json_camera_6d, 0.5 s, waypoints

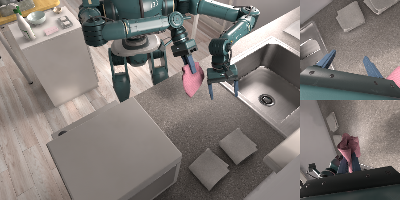R 171 -121 918, 38 89 25, -42 -8 90, 12. L 306 -22 928, 25 83 50, -96 12 27, 85. Base. Camera 848, -2 -61 -79
{"right": {"position": [0.171, -0.121, 0.918], "rotation": [-0.823, 0.453, -0.343, -0.419, -0.075, 0.905], "gripper": 0.012}, "left": {"position": [0.306, -0.022, 0.928], "rotation": [-0.160, 0.547, -0.821, -0.956, 0.121, 0.267], "gripper": 0.085}, "base": [0.000, 0.000, 0.000]}

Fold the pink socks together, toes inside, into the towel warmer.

{"right": {"position": [0.169, -0.121, 0.917], "rotation": [-0.822, 0.454, -0.343, -0.418, -0.072, 0.906], "gripper": 0.008}, "left": {"position": [0.304, -0.023, 0.928], "rotation": [-0.161, 0.548, -0.821, -0.955, 0.122, 0.269], "gripper": 0.085}, "base": [-0.006, -0.060, -0.036]}
